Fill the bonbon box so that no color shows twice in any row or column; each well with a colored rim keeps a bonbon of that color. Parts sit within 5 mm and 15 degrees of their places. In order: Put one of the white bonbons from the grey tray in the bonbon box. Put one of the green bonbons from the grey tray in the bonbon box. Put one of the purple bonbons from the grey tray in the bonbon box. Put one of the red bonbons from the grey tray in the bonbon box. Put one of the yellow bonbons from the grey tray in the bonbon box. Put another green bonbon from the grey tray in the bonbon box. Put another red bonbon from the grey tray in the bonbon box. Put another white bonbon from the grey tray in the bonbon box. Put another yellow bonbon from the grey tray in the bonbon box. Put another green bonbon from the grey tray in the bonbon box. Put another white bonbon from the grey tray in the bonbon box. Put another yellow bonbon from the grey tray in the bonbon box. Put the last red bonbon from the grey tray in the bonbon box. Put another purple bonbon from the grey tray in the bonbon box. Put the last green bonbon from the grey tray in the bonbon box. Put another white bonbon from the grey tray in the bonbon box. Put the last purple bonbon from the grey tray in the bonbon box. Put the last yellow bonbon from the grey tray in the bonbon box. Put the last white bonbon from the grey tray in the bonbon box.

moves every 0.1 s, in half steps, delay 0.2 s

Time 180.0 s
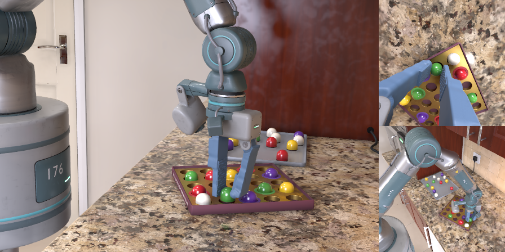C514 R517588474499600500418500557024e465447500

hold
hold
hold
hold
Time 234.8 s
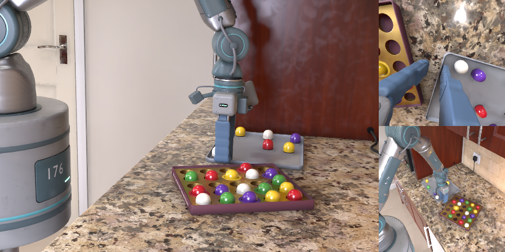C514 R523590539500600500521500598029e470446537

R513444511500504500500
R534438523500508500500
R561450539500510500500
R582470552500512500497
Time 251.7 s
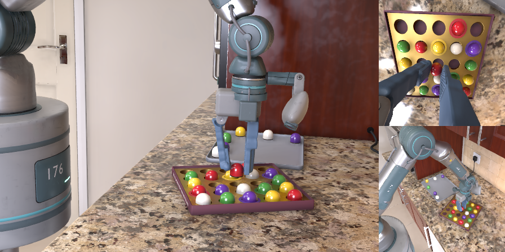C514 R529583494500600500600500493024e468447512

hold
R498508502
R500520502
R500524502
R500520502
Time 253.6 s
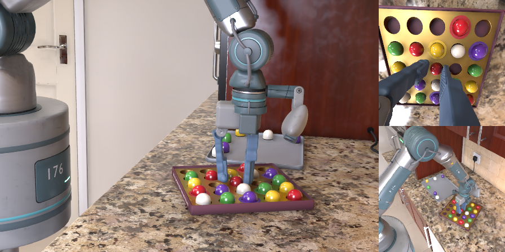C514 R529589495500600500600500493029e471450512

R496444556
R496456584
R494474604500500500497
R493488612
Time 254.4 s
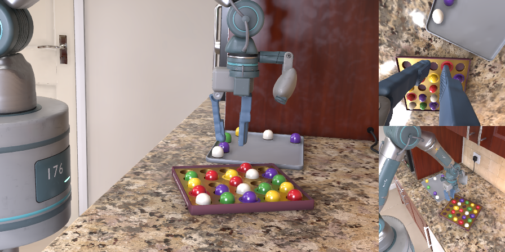C514 R528576523500600499600500493026e464440528

R492504608
R493512596
R494518578
R494526548
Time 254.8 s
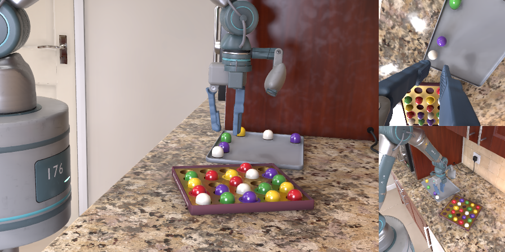C514 R527577550500600499600500493026e464441543

R496526522
R498516506
R498504500
hold
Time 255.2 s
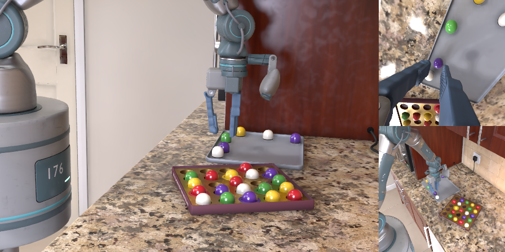C514 R526582559500600500600500493026e466444547

hold
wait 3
R498496496
hold
hold
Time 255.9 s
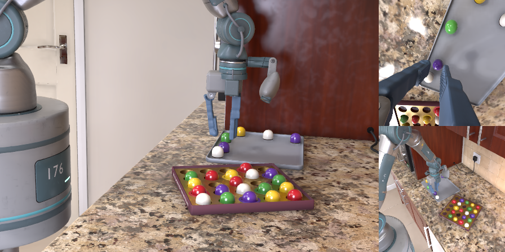C514 R526583560500600500600500493026e467444547

R496498500
hold
R498500500
R502502500
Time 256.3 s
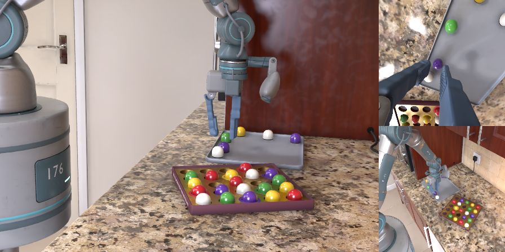C514 R527583559500600500600500493026e467444547

R504508502
R502518502
R498524500
R498522498
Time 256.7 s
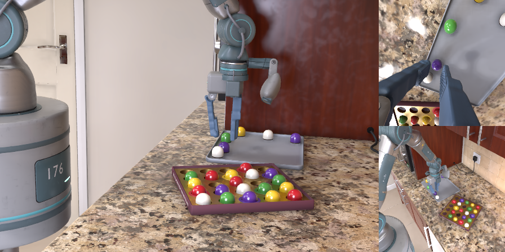C514 R527584560500600500600500493026e468445547

R496516498
R494510500
hold
hold
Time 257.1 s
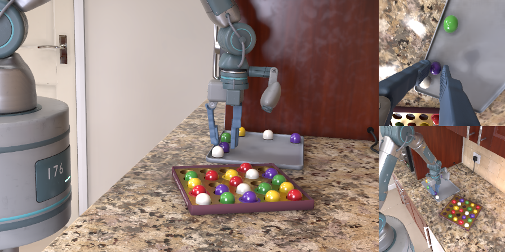C514 R527589560500600500600500493026e470448548

R498498498500500500497
hold
hold
hold
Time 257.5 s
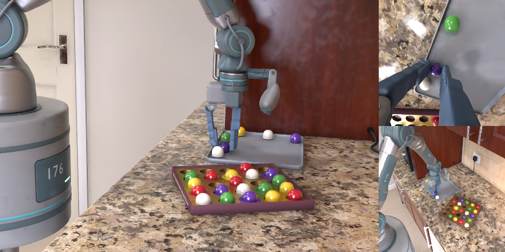C514 R527589560500600500600500493026e471449548

hold
hold
hold
hold
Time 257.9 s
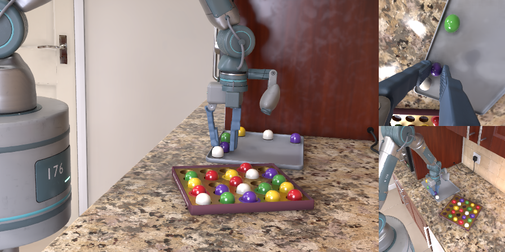C514 R527590560500600500600500493024e471449548

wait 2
R496480500
R496462498
R491446487
R486440473
R474450446
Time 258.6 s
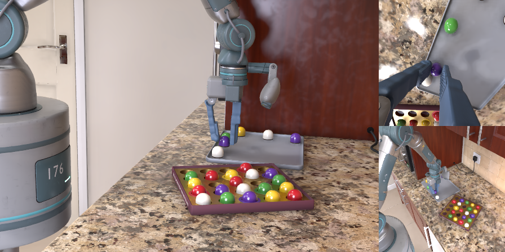C514 R527585560500600500600500493024e469446547

R462470421
R457486406
R455492404
R455496406
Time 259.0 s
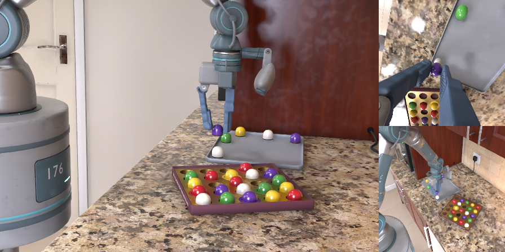C514 R520576544500600501600500493024e460437538

R455498408
R455502408
R457506410
R464514425
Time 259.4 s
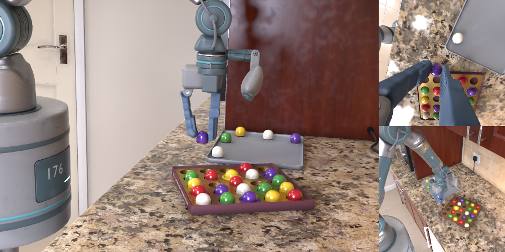C514 R512576527500600501600500493024e456434531

R472522442
R483528465
R491526485
R496516498
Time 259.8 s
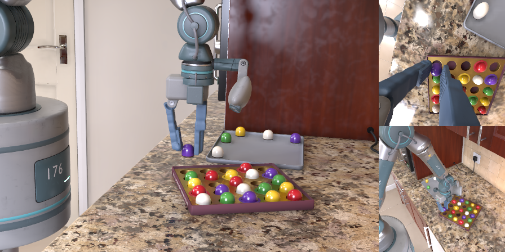C514 R505580512500600501600500493024e455434522

hold
hold
hold
hold
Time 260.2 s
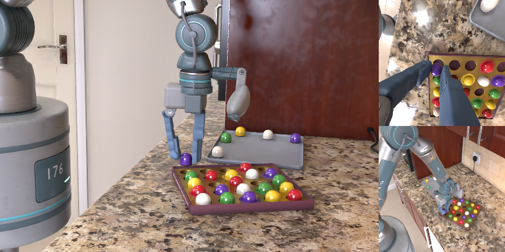C514 R504583511500600500600500493024e457436521

hold
hold
R498498502
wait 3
R500508502
R502518502
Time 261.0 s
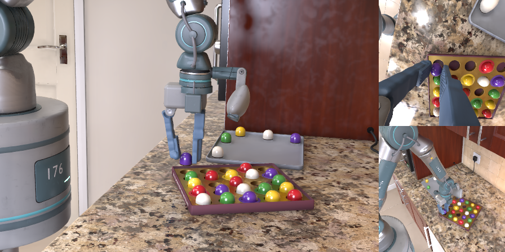C514 R504583512500600500600500493024e457436521

R502522502
R500520500
R498512500
R498506500500500498506
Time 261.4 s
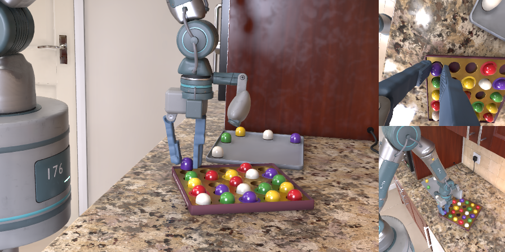C514 R505587512500600500600500493024e460438521

hold
hold
hold
hold
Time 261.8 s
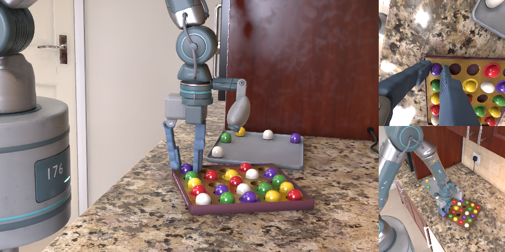C514 R505589512500600500600500493030e462439520

hold
R498480500
R500460504
R504444524
R514444547
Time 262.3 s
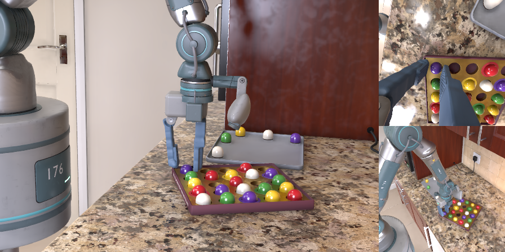C514 R505586512500600500600500493030e461439520

R524456574
R531474595500500502497
R534490605
R536496607
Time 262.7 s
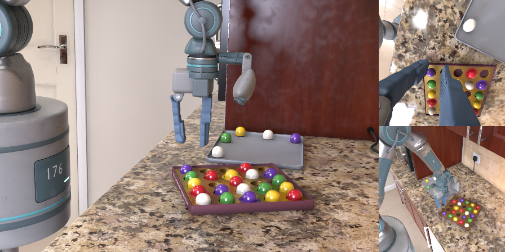C514 R509576524500600500600500493030e454434527

R534498605
R532498605
R532498605
R534498605
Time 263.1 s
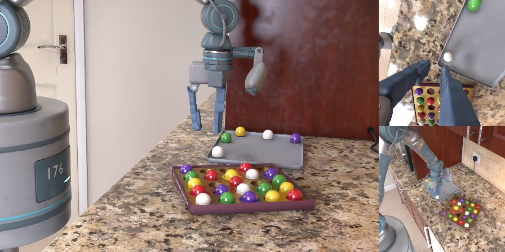C514 R517576547499600499600501492027e458436538

R534502603
R532506601
R529512589
R523518572
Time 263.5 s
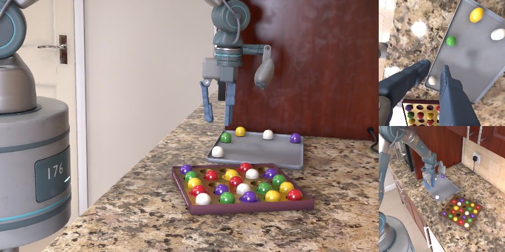C514 R526576572499600499600501492027e463443553

R513526543
R505526518
R500516502500500498500
hold
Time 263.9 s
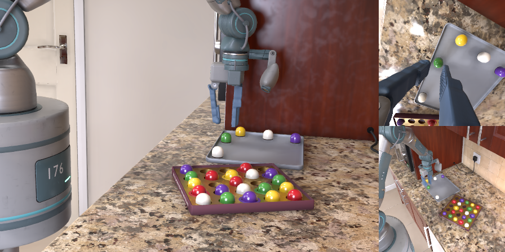C514 R529581583499600500600501493027e467448558

R496498500
hold
hold
hold
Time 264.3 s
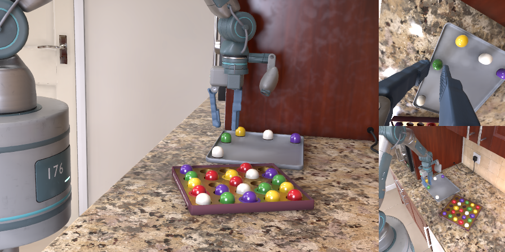C514 R529583583500600499600500493027e468449559

hold
R496496496
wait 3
R502500500
R504504502
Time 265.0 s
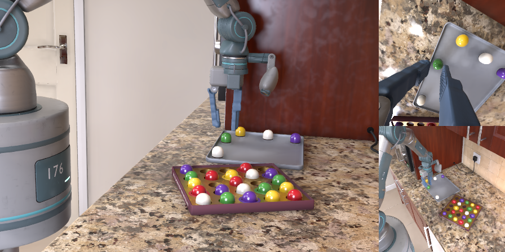C514 R529583582500600500600500493027e468449559

R502512502
R500520502
R498524500
R498520498
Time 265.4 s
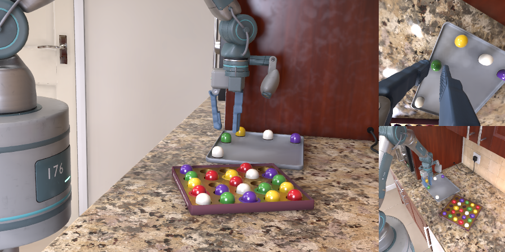C514 R530585583500600499600500493027e469450560

R496512498
R494506500
hold
hold
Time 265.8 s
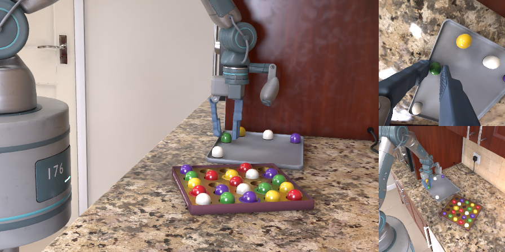C514 R530589583500600499600500493027e471453560

R498498498500500500497
hold
hold
hold
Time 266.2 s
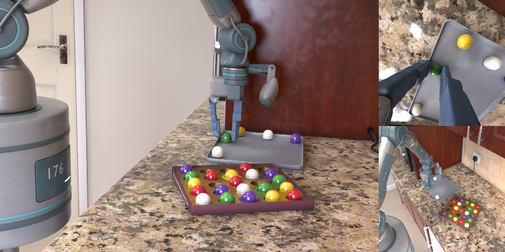C514 R530590583500600499600500493026e471453561

hold
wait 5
R498478498
R496460496
R495444482502506500500
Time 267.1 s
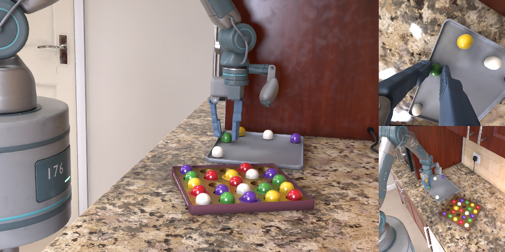C514 R530589583500600499600500493024e471453561

R495440463502512500500
R493452431500518500500
R491470407498520500500
R490486393500522500500
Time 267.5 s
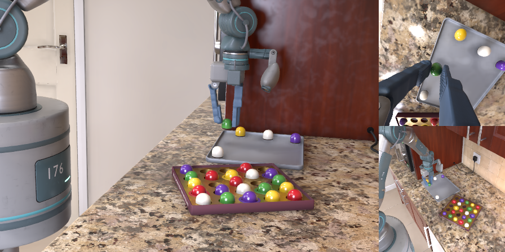C514 R529578578500600500599500487024e466447557

R490492393500522500500
R490496393498522500500
R490498393498522500500
R490498393498522500500
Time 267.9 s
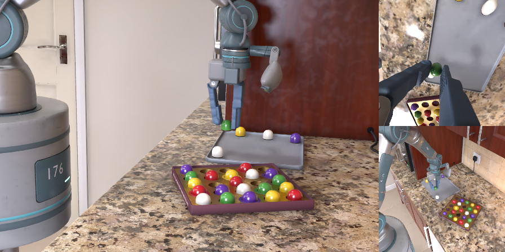C514 R528576556500600501596500471024e464441545

R490498393500522500500
R490500393500522500500
R490504397498522500500
R491512411498518500500
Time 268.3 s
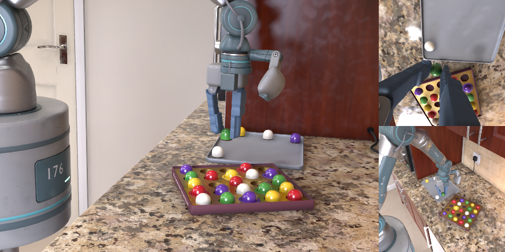C514 R526576530500600501589500454024e463439531

R493520429498514500500
R495526456498510500500
R498526480
R496516496
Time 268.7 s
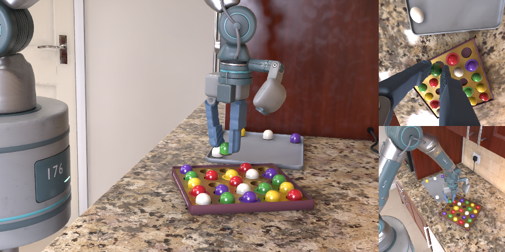C514 R524579515500600501583500444024e464441524

hold
R498496500
hold
hold
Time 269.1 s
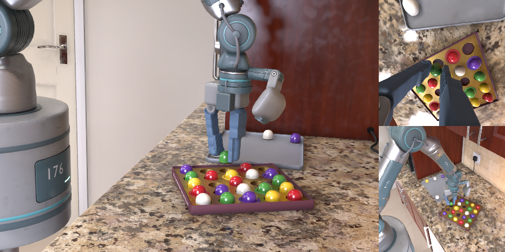C514 R524583514500600500583500444024e466443522

hold
R498498502
hold
hold
hold
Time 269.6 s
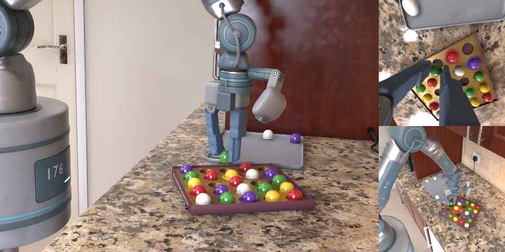C514 R524583514500600500583500444024e466443522

R500510502
R502520502
R500524502
R498520500
R498512500
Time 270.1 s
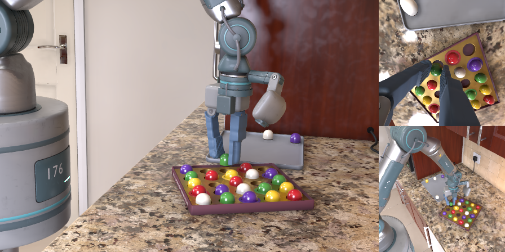C514 R525585514500600500583500444024e468444522

R498506500500500500506
hold
hold
R498498500
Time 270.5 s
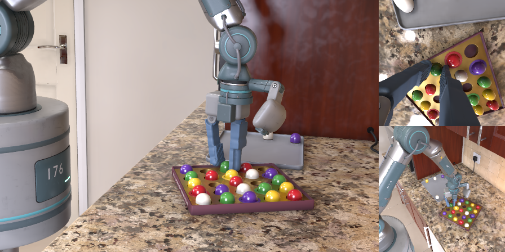C514 R525588514500600500583500444026e470446522

hold
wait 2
R498480500
R498462500500496500500
R496456504500482500500
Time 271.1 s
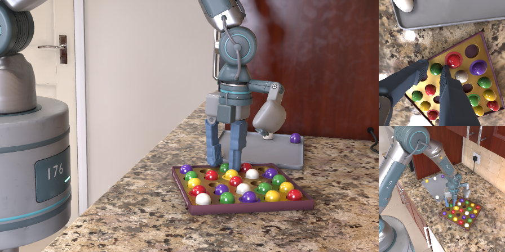C514 R525589514500600500583500444030e470446522

R495462510500470500500
R497470518500464500500
R496476524500462500497
R494482530500462500500
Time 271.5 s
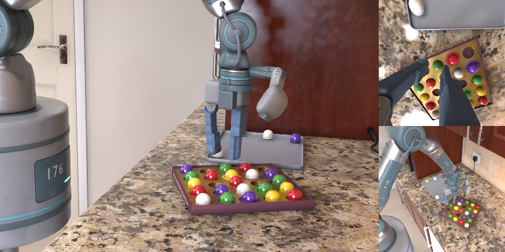C514 R525581515500600500589500454030e465442523

R494484532500462500500
R493488534502462500500
R493490534502464500500
R493492534500464500500
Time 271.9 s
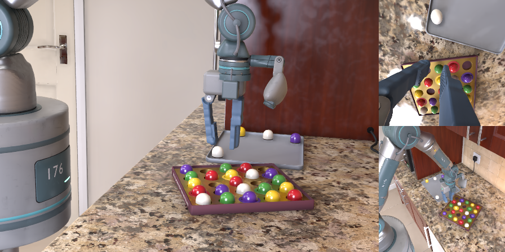C514 R524577521500600499598500480027e463439527

R493494536500462500500
R493496536502462500500
R493496534502464500500
R493498534500464500500
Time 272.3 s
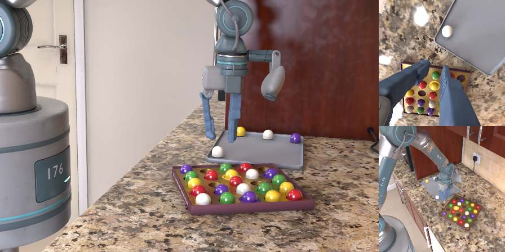C514 R523576529500600499600500508027e461438531

R493498534500462500500
R493498534502462500500
R493498534502462500500
R493500534500464500500
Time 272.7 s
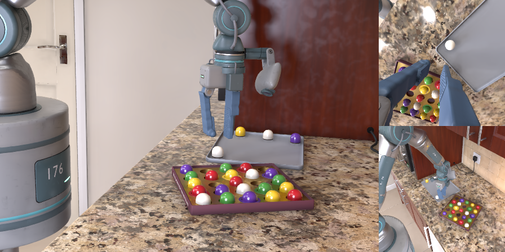C514 R522576536500600499593500535027e461438534

R493502534500464500500
R493504534502462500500
R493506534502462500500
R494508532502464500500
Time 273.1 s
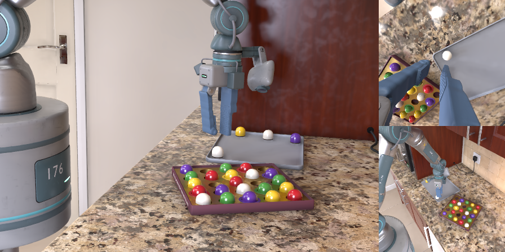C514 R522576544500600499580501560027e461438538

R494512528500466500500
R497520518500476498500
R497524512502486498500
R496516504
